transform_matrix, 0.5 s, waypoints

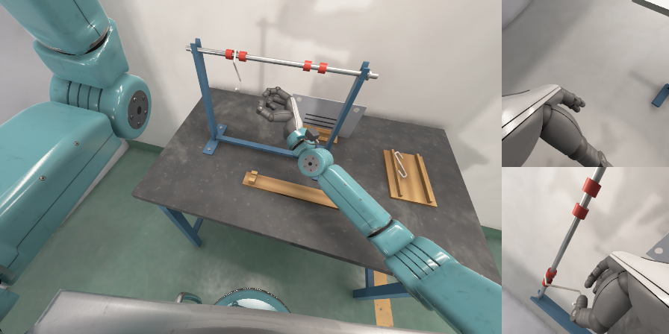R 607 27 991, 25 94 23, 95 -28 10, 8, tips 18 31 106, 18 64 107, 7 44 73. L 520 92 1438, 63 -78 2, -75 -62 -22, 96, tips 15 12 123, 21 -106 124, 4 -106 125. Base. Camera 159 7 1306, 58 5 -81, 9 -100 0
right matrix: -0.156 0.955 0.254 0.607 -0.193 -0.281 0.940 0.027 0.969 0.098 0.228 0.991; gripper: 0.008; thumb: 0.018 0.031 0.106; index: 0.018 0.064 0.107; middle: 0.007 0.044 0.073
left matrix: -0.185 -0.755 0.630 0.520 -0.121 -0.618 -0.777 0.092 0.975 -0.219 0.023 1.438; gripper: 0.096; thumb: 0.015 0.012 0.123; index: 0.021 -0.106 0.124; middle: 0.004 -0.106 0.125
base: 0.000 0.000 0.000

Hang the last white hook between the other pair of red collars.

right matrix: 0.309 0.919 0.245 0.532 0.128 -0.295 0.947 -0.113 0.942 -0.262 -0.209 0.926; gripper: 0.010; thumb: 0.018 0.029 0.106; index: 0.018 0.065 0.108; middle: 0.007 0.044 0.075
left matrix: -0.185 -0.754 0.630 0.520 -0.121 -0.619 -0.776 0.091 0.975 -0.219 0.023 1.438
